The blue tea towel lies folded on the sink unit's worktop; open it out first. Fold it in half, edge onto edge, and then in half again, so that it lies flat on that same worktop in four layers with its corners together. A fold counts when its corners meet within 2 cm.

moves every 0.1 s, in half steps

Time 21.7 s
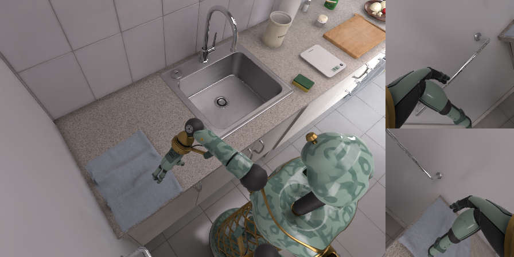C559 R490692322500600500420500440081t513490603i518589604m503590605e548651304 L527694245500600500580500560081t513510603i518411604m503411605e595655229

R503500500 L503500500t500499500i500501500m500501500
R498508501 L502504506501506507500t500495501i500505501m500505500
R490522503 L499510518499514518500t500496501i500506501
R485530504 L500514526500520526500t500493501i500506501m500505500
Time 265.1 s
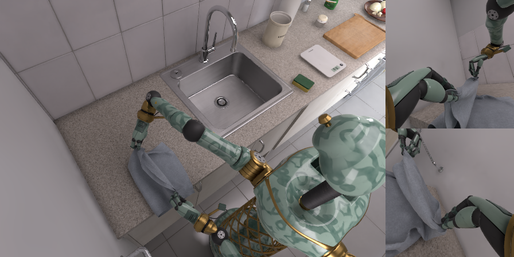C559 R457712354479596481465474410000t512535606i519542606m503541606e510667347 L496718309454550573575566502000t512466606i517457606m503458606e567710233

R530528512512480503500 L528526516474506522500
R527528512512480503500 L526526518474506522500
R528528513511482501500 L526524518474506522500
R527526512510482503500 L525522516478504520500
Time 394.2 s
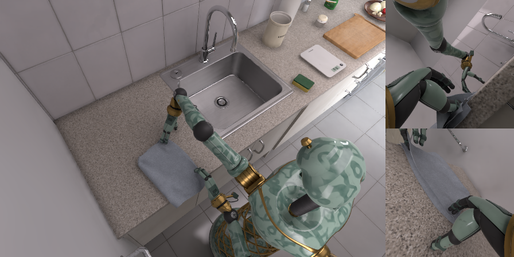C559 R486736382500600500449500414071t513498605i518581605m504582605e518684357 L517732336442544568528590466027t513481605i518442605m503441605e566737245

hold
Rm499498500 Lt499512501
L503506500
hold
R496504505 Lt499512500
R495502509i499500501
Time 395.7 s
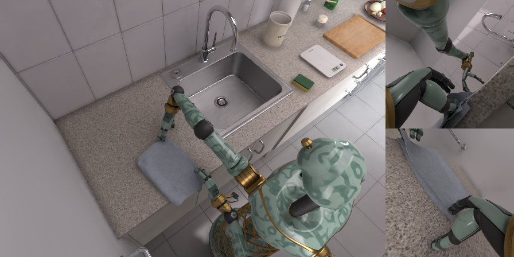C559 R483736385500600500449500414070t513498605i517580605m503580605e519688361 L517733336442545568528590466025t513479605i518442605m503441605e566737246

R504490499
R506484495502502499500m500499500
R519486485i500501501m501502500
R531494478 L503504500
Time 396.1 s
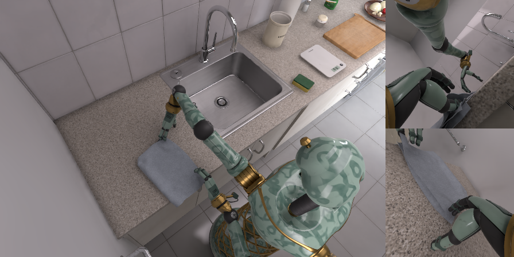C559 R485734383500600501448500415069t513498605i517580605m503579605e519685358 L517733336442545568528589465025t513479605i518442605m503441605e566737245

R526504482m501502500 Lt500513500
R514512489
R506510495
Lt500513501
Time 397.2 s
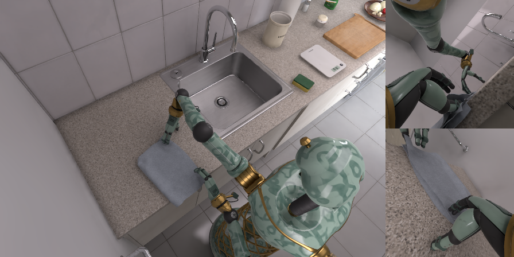C559 R488736381500600500448500415070t513498605i517580606m503580605e518682354 L517733336442545568528589465026t513480604i518442605m503441605e566737245

R500504503i501500499
R496504508 L503506500
R495502509
R493502511
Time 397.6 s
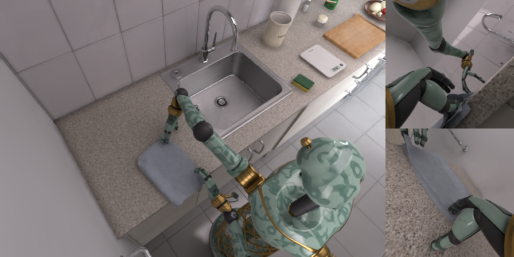C559 R487736382500600500448500415070t513498605i518581605m504581605e518683356 L517733336442545568528590466026t513480604i518442605m503441605e566737245

R493504511
R496502511
R496502511i500500501
R495504509
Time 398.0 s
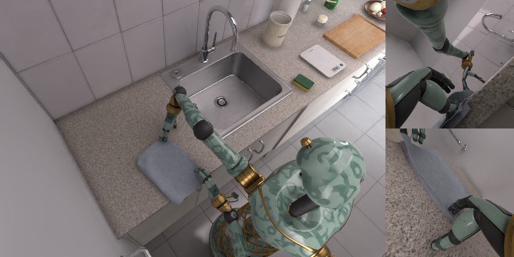C559 R485736384500600500448500414071t513498605i518581605m504582605e519686359 L517733336442545568528590466026t513480604i518442605m503441605e566737245

R498502507m499498501
hold
Rm498497501 L502506499
Ri499498500 Lt500513501
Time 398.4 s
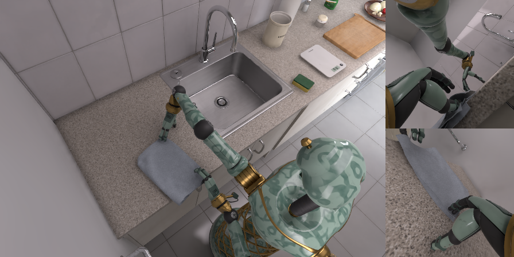C559 R485736385500600500448500414071t513498605i518582605m504582605e519687360 L517733336442545568528590466026t513480604i518442605m503441605e566737245

R503500500500500500500m498496500
R503496498i499498500
R505488494503500500500
R517474479
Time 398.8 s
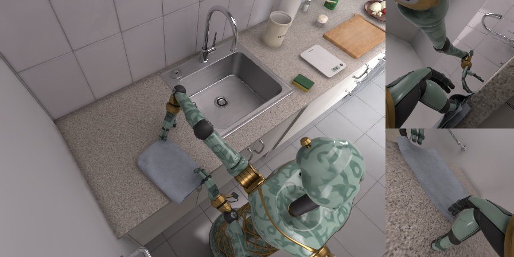C559 R485734384500600501448500414069t513498605i517580605m502579605e519686359 L517733336442545568528589465026t513480604i518442605m503441605e566737245

R528464468i500501500m501501500
R522474476m501502500
L503504500
Lt500514501
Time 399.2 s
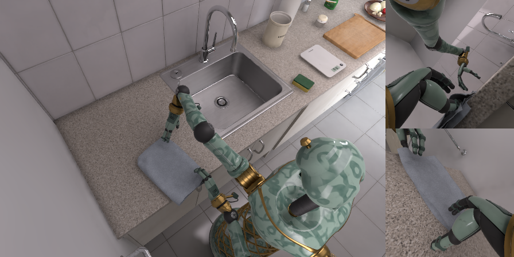C559 R488730380500600501448501414070t513498605i517581605m503580605e519679353 L517733336442545568528589466026t513480605i518442605m503441605e566737245

hold
L503506500
hold
R505496484t500507500i500492500m500492500
R510490457t500510500i500488500m500488500
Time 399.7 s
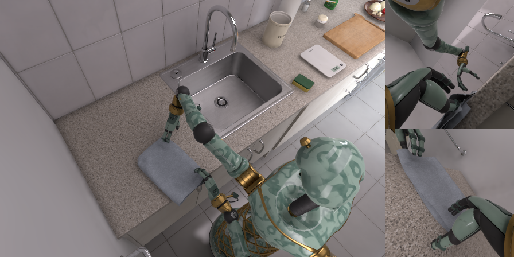C559 R489729378500600501448501414063t513501605i517577606m503577606e519678352 L517733336442545568528589465026t512480605i518442605m503441605e566737245

R512486437499500498500t500510500i500489500m500488500
R513484432t500509500i500489500m500488500 L502504499
R512486435t500509500i500490500m500495500
R512488435t500509500i500495500m500494500
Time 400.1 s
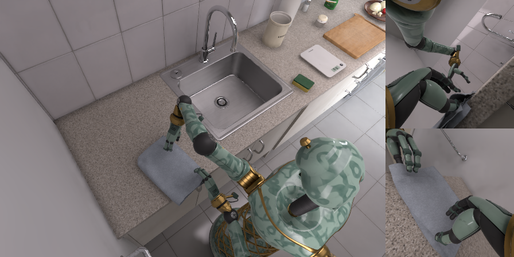C559 R491726363500600501448501414039t513512605i517563606m503565606e518672338 L517733336442545568528589466026t513480605i518442605m503441605e566737245

R514490433497500500500t500500499m500499500
R513494432t500502499i500496499m500495499
R511498433t500502500i501498500m500498500
R511502433t500503500i500498500m500499500
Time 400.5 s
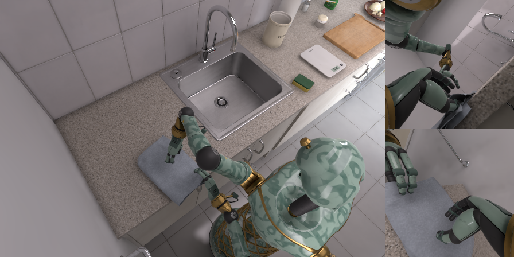C559 R493725348500600500448500415032t513516604i518560605m503561605e520668324 L517733336442545568528590466026t513480605i518442605m503441605e566737245

R513504432t500507499i500496499m500498499
R514506433t500501500i500499500m500499500
R515510438t500501500i500501500 Lt499513500
R519514442m500501501
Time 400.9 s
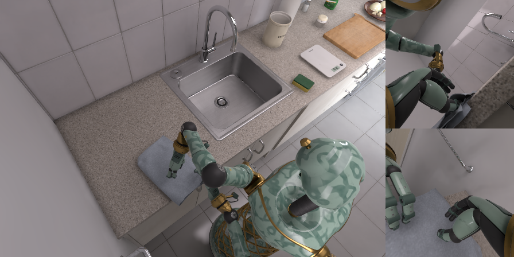C559 R495727334500600500448500415029t513518604i518560605m503560605e524668310 L517733336442545568528590466026t513480605i518442605m503441605e566737245

R521516448
R518518455
R516520465
R513520477
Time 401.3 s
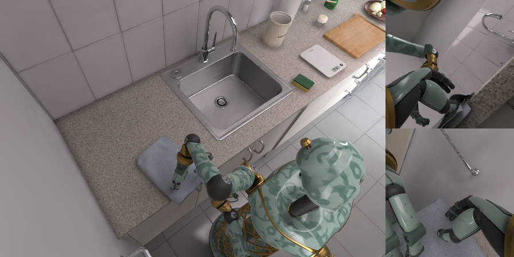C559 R499731325500600500448500415030t513518604i518561605m503561606e528669301 L517733336442545568528590466026t513480604i518442605m503441605e566737245

R507516487
R505516494
R505512496
R504506499
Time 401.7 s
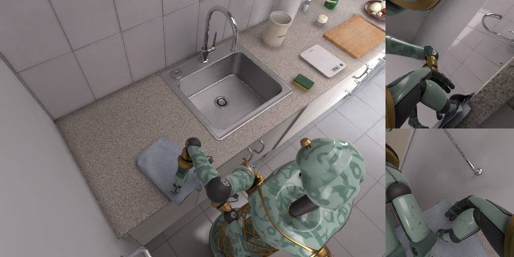C559 R499734324500600500448500415030t513518604i518561605m503561606e527670300 L517733336442545568528589466026t513480604i518442605m503441605e566737245

hold
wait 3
R502502499
R502504499
R503504500
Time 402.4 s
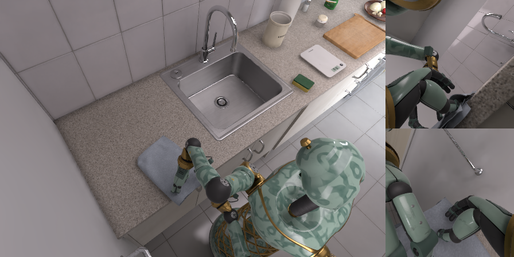C559 R499735324501600500448500414030t513518604i518561605m503561606e527671300 L517733336442545568528589466026t513480604i518442605m503441605e566737245

R502504499
R499504496 Lt499513501
R496502495
R496502495
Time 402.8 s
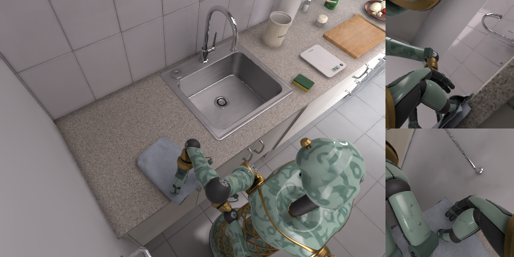C559 R499736323501600500448500415030t513518604i518561605m503561606e527671300 L517733336442545568528590466026t513480604i518442605m503441605e566737245

R496504495
R495504494
R495504494m500501500
R495502494 Lt500513501
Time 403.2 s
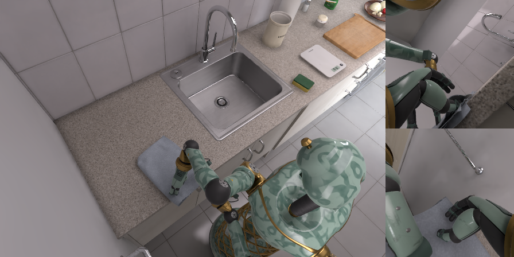C559 R498736322501600500448500415030t513517604i517560605m503559605e527672299 L517733336442545568528590465026t512480605i518442605m503441605e566737246

R496502495
hold
R502504499m500502500
hold
Ri501501501
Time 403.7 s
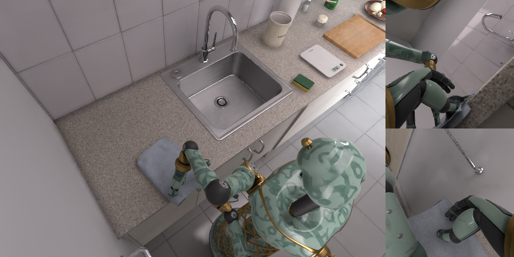C559 R497736322500600500448500415030t513517604i518560605m503560605e527672299 L517733336442545568528590466026t512480605i518442605m503441605e566737246

Rt500502500i501502501m500502501
hold
L502500499
hold
Rt499502500 L503502498502500499500t500512500
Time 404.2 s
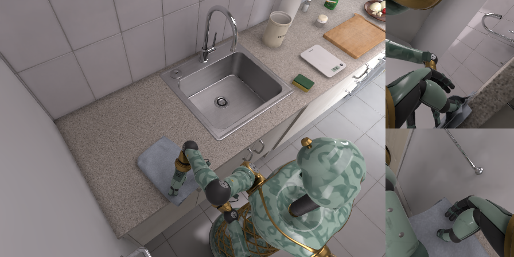C559 R497736322500600499448500415030t513518605i518560606m504561605e527672299 L517732336442545568528590466028t513482605i518442605m503441605e566737245

Ri500503500 L504502495t500511500
L507500492t500510500
L510500487500504500500
R502502499 L514502482500506500500t501508500
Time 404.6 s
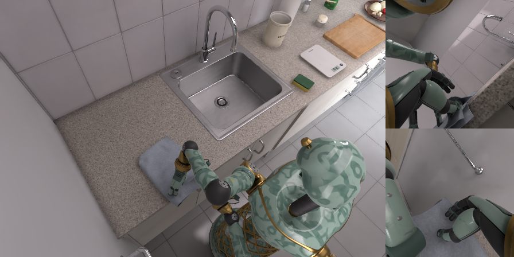C559 R497736322501600500448500415030t513518605i518561605m504561605e527672299 L518732334443544569528590466029t512483605i518442605m503441605e566737243

L515502481500506500500t501507500
R503504500 L516502482500508500500t501506500
L515502483500508500500
Ri499501500 L515500483500506500500t500498500
